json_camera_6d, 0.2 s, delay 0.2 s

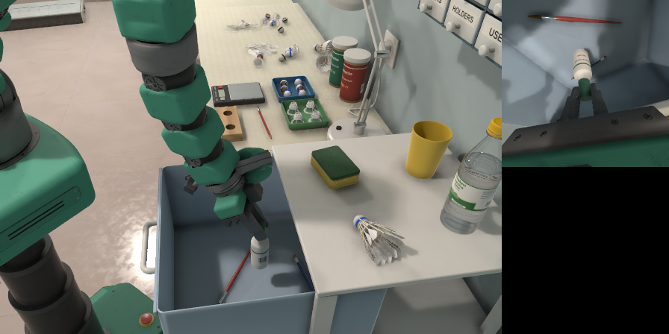R 19 118 789, 47 72 51, 13 -63 76, 21. Camera 1434, -1 -77 -64
{"arm": {"position": [0.019, 0.118, 0.789], "rotation": [-0.873, 0.292, 0.391, 0.130, -0.633, 0.763], "gripper": 0.021}}

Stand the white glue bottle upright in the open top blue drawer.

{"arm": {"position": [0.018, 0.163, 0.825], "rotation": [-0.871, 0.296, 0.391, 0.128, -0.633, 0.764], "gripper": 0.000}}
